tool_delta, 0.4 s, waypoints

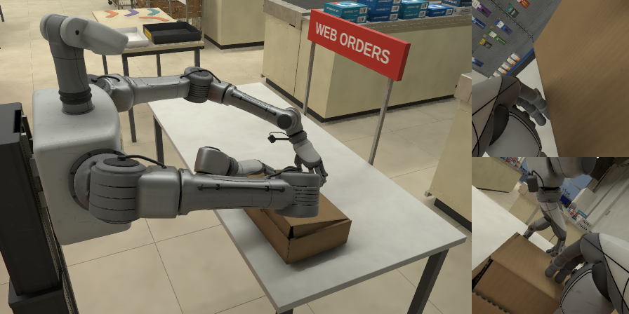R 96 766 1067, 33 93 16, 84 -37 39, 64, tips 12 11 134, 25 91 135, 6 92 135, -12 91 132. L 282 816 1186, 14 99 9, -54 0 84, 65, tips 12 -11 134, 25 -92 135, 7 -93 135, -11 -94 131. Base. Camera 1696, 2 52 85, 100 -3 0

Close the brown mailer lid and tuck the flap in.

R500481522518500500506t499498500i500504500m500502500r500503500 L499501500500500500501t500501500i500499500m500501500r500500500 B500500500
